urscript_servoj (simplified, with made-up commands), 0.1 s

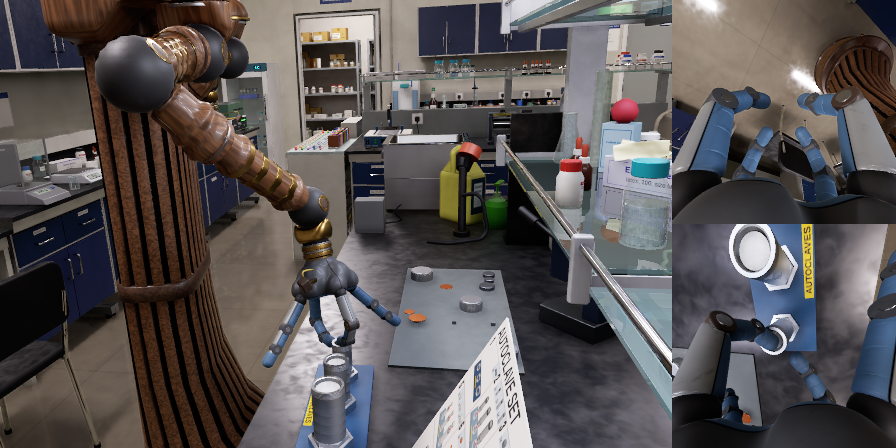R joints 95 89 -141 130 31 -62 -59, 342 -551 72, 15 -28 -95, -44 84 -32, 29, tips 0 -23 156, 146 0 158, 0 26 163, -144 0 160. L joints -8 -57 96 132 67 -115 108, -58 638 282, 0 0 -100, 90 -43 0, 60, tips 0 40 179, 39 0 178, 0 -39 178, -39 0 178. Torso joints 516. Base. Camera 307 -1537 606, 4 96 -27, 100 -6 -4
right: servoj([1.6620, 1.5564, -2.4649, 2.2606, 0.5470, -1.0741, -1.0289])
right: rq_move(217)
right: set_thumb([0.000, -0.023, 0.156])
right: set_index([0.146, 0.000, 0.158])
right: set_middle([0.000, 0.026, 0.163])
right: set_ring([-0.144, 0.000, 0.160])
left: servoj([-0.1379, -0.9978, 1.6685, 2.3086, 1.1749, -2.0120, 1.8782])
left: rq_move(177)
left: set_thumb([0.000, 0.040, 0.179])
left: set_index([0.039, 0.000, 0.178])
left: set_middle([0.000, -0.039, 0.178])
left: set_ring([-0.039, 0.000, 0.178])
set_torso([0.516])
set_base([0.000, 0.000, 0.0000])

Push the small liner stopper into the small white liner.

right: servoj([1.6572, 1.5399, -2.4797, 2.2322, 0.5535, -1.0499, -1.0399])
right: rq_move(213)
right: set_thumb([0.000, -0.026, 0.165])
right: set_middle([0.000, 0.025, 0.163])
right: set_ring([-0.147, 0.000, 0.156])
left: servoj([-0.1391, -0.9991, 1.6727, 2.3134, 1.1796, -2.0156, 1.8831])
left: set_thumb([0.000, 0.040, 0.178])
left: set_index([0.040, 0.000, 0.179])
left: set_middle([0.000, -0.040, 0.179])
left: set_ring([-0.040, 0.000, 0.179])
set_torso([0.514])
set_base([0.000, 0.000, 0.0002])
